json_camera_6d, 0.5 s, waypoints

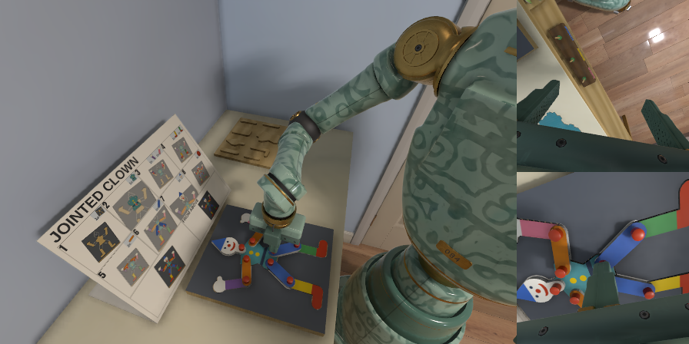R 38 179 614, -2 72 69, 94 25 -23, 0. L 214 306 298, -1 72 69, 53 59 -61, 110. Base. Camera 603, 1 -72 -69
{"right": {"position": [0.038, 0.179, 0.614], "rotation": [0.334, -0.645, 0.688, 0.942, 0.247, -0.226], "gripper": 0.000}, "left": {"position": [0.214, 0.306, 0.298], "rotation": [0.846, -0.362, 0.392, 0.534, 0.588, -0.608], "gripper": 0.110}, "base": [0.000, 0.000, 0.000]}

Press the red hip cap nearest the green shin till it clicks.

{"right": {"position": [0.058, 0.171, 0.614], "rotation": [0.335, -0.651, 0.681, 0.942, 0.242, -0.233], "gripper": 0.000}, "left": {"position": [0.212, 0.306, 0.297], "rotation": [0.846, -0.364, 0.391, 0.534, 0.587, -0.608], "gripper": 0.110}, "base": [0.000, 0.000, 0.001]}
